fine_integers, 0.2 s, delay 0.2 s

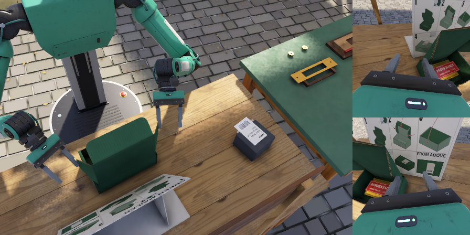R 670 -210 959, 75 40 -53, 47 -88 0, 64. L 641 173 959, 80 -29 -53, -34 -94 1, 64. Camera 1195 -130 1935, -49 29 -83, 44 90 5
67044,-20967,95899,-24878,-6274,-13726,6356,64131,17312,95866,25690,-4455,14210,6389

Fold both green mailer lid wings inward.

66245,-18530,96236,-23702,-8369,-13762,6392,63804,14634,96220,24670,-6656,14260,6436
